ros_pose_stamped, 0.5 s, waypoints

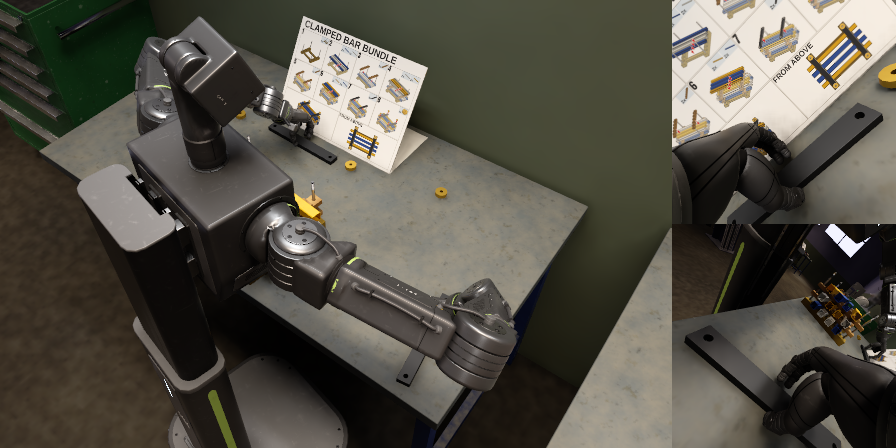R 321 -303 22, 0 0 -100, -35 94 0, 38, tips 13 14 105, 20 65 105, 5 65 105, -9 34 55, -18 33 49. L 514 386 24, -1 0 -100, -99 -16 1, 38, tips 12 -14 105, 20 -65 106, 5 -65 106, -8 -34 55, -18 -33 50. Base. Camera -264 -731 1190, 41 52 -75, 76 -65 -2
right_pose: {position: {x: 0.3212, y: -0.3030, z: 0.0219}, orientation: {x: -0.180, y: 0.984, z: 0.001, w: 0.001}}
right_gripper: {position: 0.0381}
right_thumb: {thumb_x: 0.0128, thumb_y: 0.0140, thumb_z: 0.1047}
right_index: {index_x: 0.0200, index_y: 0.0647, index_z: 0.1050}
right_middle: {middle_x: 0.0051, middle_y: 0.0647, middle_z: 0.1051}
right_ring: {ring_x: -0.0086, ring_y: 0.0343, ring_z: 0.0551}
right_little: {little_x: -0.0183, little_y: 0.0332, little_z: 0.0495}
left_pose: {position: {x: 0.5138, y: 0.3858, z: 0.0236}, orientation: {x: 0.762, y: -0.647, z: -0.001, w: 0.003}}
left_gripper: {position: 0.0379}
left_thumb: {thumb_x: 0.0124, thumb_y: -0.0143, thumb_z: 0.1047}
left_index: {index_x: 0.0198, index_y: -0.0646, index_z: 0.1055}
left_middle: {middle_x: 0.0050, middle_y: -0.0650, middle_z: 0.1056}
left_ring: {ring_x: -0.0082, ring_y: -0.0339, ring_z: 0.0554}
left_little: {little_x: -0.0180, little_y: -0.0329, little_z: 0.0499}
base: {forward: 0.0000, left: 0.0000, turn_left: 0.000}

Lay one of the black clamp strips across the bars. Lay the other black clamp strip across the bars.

right_pose: {position: {x: 0.3207, y: -0.3033, z: 0.0157}, orientation: {x: -0.179, y: 0.984, z: 0.000, w: 0.003}}
right_gripper: {position: 0.0109}
right_thumb: {thumb_x: 0.0143, thumb_y: 0.0354, thumb_z: 0.1004}
right_index: {index_x: 0.0190, index_y: 0.0529, index_z: 0.1037}
right_middle: {middle_x: 0.0051, middle_y: 0.0529, middle_z: 0.1027}
right_ring: {ring_x: -0.0086, ring_y: 0.0343, ring_z: 0.0531}
right_little: {little_x: -0.0173, little_y: 0.0332, little_z: 0.0475}
left_pose: {position: {x: 0.5129, y: 0.3860, z: 0.0148}, orientation: {x: 0.763, y: -0.647, z: 0.000, w: 0.002}}
left_gripper: {position: 0.0106}
left_thumb: {thumb_x: 0.0140, thumb_y: -0.0364, thumb_z: 0.1001}
left_index: {index_x: 0.0189, index_y: -0.0516, index_z: 0.1036}
left_middle: {middle_x: 0.0050, middle_y: -0.0516, middle_z: 0.1026}
left_ring: {ring_x: -0.0082, ring_y: -0.0339, ring_z: 0.0524}
left_little: {little_x: -0.0180, little_y: -0.0329, little_z: 0.0484}
base: {forward: -0.0001, left: 0.0001, turn_left: 0.000}
